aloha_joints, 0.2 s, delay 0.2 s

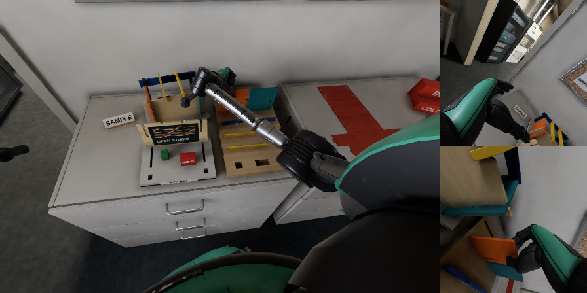R joints 40 19 -31 72 -25 -81 23, 611 -352 842, -12 -69 -71, 97 -24 7, 15, tips 15 32 124, 23 61 125, 6 63 125, -10 40 66, -21 39 59. L joints -14 17 12 143 25 -52 83, 460 220 1026, 65 -70 -31, -71 -70 10, 96, tips 15 12 123, 21 -106 124, 4 -106 125, -13 -107 122, -28 -104 102. Torso joints 274. Base. Head -26 50. Camera 108 -34 1318, 51 -29 -81, -44 -90 4
[-0.250, 0.289, 0.213, 2.502, 0.428, -0.911, 1.443, 1.00, 0.015, 0.012, 0.123, 0.021, -0.106, 0.124, 0.004, -0.106, 0.125, -0.013, -0.107, 0.122, -0.028, -0.104, 0.102, 0.700, 0.340, -0.534, 1.256, -0.431, -1.415, 0.398, 0.16, 0.015, 0.032, 0.124, 0.023, 0.061, 0.125, 0.006, 0.063, 0.125, -0.010, 0.040, 0.066, -0.021, 0.039, 0.059, 0.274, 0.000, 0.000, 0.000, -0.457, 0.868]

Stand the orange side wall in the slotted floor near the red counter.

[-0.250, 0.289, 0.213, 2.501, 0.429, -0.911, 1.442, 1.00, 0.015, 0.012, 0.123, 0.021, -0.106, 0.124, 0.004, -0.106, 0.125, -0.013, -0.107, 0.122, -0.028, -0.104, 0.102, 0.696, 0.342, -0.534, 1.250, -0.432, -1.404, 0.404, 0.02, 0.015, 0.039, 0.124, 0.024, 0.053, 0.125, 0.006, 0.056, 0.125, -0.010, 0.040, 0.066, -0.021, 0.039, 0.060, 0.274, 0.000, 0.000, 0.000, -0.457, 0.868]
